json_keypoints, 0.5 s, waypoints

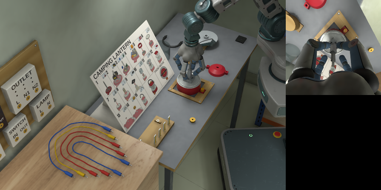R 478 -45 105, -1 -1 -100, 52 86 -1, 49, tips 0 -26 158, 26 0 157, 0 42 158, -42 0 157. Base. Camera 673 1286 1370, 1 -68 -73, -100 2 -3
{"arm": {"points": [479.4, -43.5, 225.1, 459.9, -74.3, 105.6, 495.7, -15.0, 104.6], "thumb": [0.0, -25.9, 157.6], "index": [26.2, 0.0, 157.3], "middle": [0.0, 42.4, 157.7], "ring": [-42.5, 0.0, 157.4]}, "base": [0.0, 0.0, 0.000]}

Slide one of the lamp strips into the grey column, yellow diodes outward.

{"arm": {"points": [480.9, -37.0, 297.8, 458.6, -69.6, 178.0, 503.1, -5.6, 177.7], "thumb": [0.0, -25.8, 157.2], "index": [26.9, 0.0, 156.5], "middle": [0.0, 51.4, 157.6], "ring": [-50.9, 0.0, 157.4]}}
